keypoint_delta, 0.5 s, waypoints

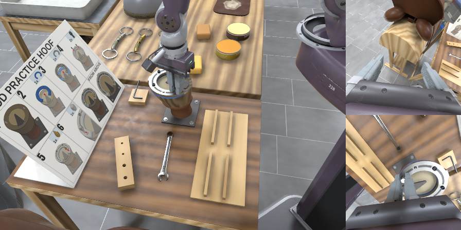R -18 546 604, 1 100 0, -84 1 55, 12. L 252 401 31, -74 67 -11, -15 0 99, 94. Base. Camera 699, -4 74 67, 100 5 0

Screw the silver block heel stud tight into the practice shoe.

R500500499474500499526500505 L499500500 B501500500
